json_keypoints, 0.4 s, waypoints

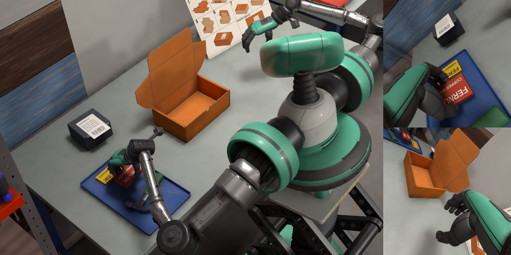R 493 -353 957, 13 16 -98, 62 76 20, 51, tips 15 14 125, 21 80 125, 4 80 126, -12 80 121, -27 82 109. L 510 330 841, 0 1 -100, -100 -9 0, 49, tips 15 -12 124, 21 -76 125, 4 -76 125, -12 -76 121, -27 -72 109. Base. Camera -451 953 2140, 51 -50 -70, -74 -67 -6
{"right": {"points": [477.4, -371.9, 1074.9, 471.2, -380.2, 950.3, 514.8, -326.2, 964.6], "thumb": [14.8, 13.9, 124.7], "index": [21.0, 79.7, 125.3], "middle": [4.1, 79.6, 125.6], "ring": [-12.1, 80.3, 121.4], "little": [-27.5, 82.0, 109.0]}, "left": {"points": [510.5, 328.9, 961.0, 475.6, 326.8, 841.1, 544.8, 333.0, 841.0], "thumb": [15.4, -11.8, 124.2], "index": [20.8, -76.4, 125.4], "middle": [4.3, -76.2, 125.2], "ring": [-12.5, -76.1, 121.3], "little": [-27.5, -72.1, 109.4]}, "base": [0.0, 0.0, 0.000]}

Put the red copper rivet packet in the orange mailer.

{"right": {"points": [477.3, -372.4, 1074.6, 470.9, -380.7, 949.9, 514.7, -326.4, 964.4], "thumb": [15.0, 13.1, 124.4], "middle": [4.1, 79.8, 125.7], "little": [-27.5, 82.1, 108.9]}, "left": {"points": [533.1, 173.0, 1015.9, 505.4, 172.4, 896.0, 559.8, 175.7, 895.8], "thumb": [15.3, -27.3, 122.3], "index": [20.6, -67.9, 124.2], "middle": [4.6, -70.7, 124.1], "ring": [-12.4, -74.2, 120.9], "little": [-27.4, -72.0, 109.4]}, "base": [-0.1, -0.1, 0.000]}
